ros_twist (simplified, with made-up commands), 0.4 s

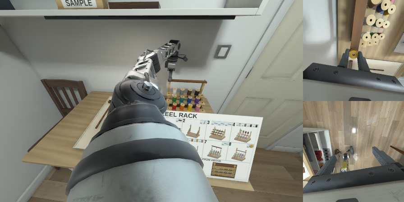R 386 -315 264, 0 0 -100, 0 -100 0, 110. L 306 730 236, 0 0 -100, -36 -93 0, 25. Base. Head 80 39. Camera 55 84 569, 13 77 -63, 98 -17 0

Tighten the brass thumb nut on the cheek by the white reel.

right_twist: {linear: {x: 0.000, y: 0.000, z: 0.000}, angular: {x: 0.00, y: 0.00, z: 0.00}}
right_gripper: {position: 0.110}
left_twist: {linear: {x: 0.002, y: 0.000, z: 0.000}, angular: {x: 0.00, y: 0.00, z: -1.96}}
left_gripper: {position: 0.000}
cmd_vel: {linear: {x: 0.000, y: 0.000}, angular: {z: 0.000}}
head: {pan: 0.00, tilt: 0.00}
